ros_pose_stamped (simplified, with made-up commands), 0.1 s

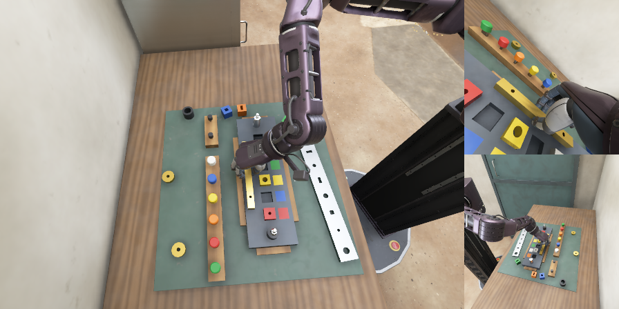R 513 -190 44, 2 -3 -100, 93 -37 2, 11, tips 13 28 104, 21 51 106, 6 52 105, -9 35 47, -18 35 43. Base. Camera 630 17 599, -16 -43 -89, -91 41 -3
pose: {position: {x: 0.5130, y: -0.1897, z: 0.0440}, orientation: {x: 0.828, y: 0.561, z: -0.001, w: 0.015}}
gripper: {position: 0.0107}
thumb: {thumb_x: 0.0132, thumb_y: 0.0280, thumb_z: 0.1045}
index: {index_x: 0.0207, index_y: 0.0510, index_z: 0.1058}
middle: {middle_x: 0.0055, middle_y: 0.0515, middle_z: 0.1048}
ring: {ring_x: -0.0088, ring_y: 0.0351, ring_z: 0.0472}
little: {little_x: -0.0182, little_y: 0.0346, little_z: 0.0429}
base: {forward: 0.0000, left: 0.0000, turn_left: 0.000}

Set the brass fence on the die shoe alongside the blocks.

pose: {position: {x: 0.5130, y: -0.1903, z: 0.0434}, orientation: {x: 0.826, y: 0.563, z: -0.005, w: 0.017}}
gripper: {position: 0.0000}
thumb: {thumb_x: 0.0142, thumb_y: 0.0340, thumb_z: 0.1025}
index: {index_x: 0.0197, index_y: 0.0480, index_z: 0.1048}
middle: {middle_x: 0.0055, middle_y: 0.0495, middle_z: 0.1038}
ring: {ring_x: -0.0088, ring_y: 0.0360, ring_z: 0.0472}
little: {little_x: -0.0179, little_y: 0.0346, little_z: 0.0428}
base: {forward: -0.0001, left: -0.0001, turn_left: 0.000}
